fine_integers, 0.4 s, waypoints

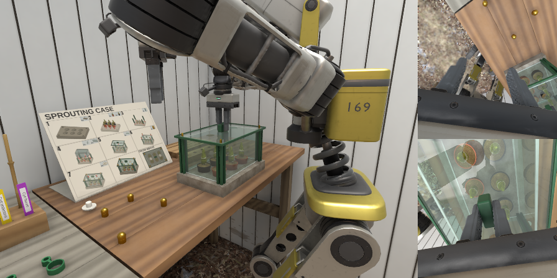R 301 -121 986, 0 0 -100, 94 -34 0, 18. L 349 239 1124, 0 0 -100, 44 -90 -1, 64. Base. Camera 86 687 1156, 31 -92 -25, -95 -31 -2
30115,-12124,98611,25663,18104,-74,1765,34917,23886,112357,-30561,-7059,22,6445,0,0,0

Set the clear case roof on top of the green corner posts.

30114,-12127,98574,25679,18114,-83,3298,37720,23914,110241,-30561,-7059,24,6445,5,2,-1
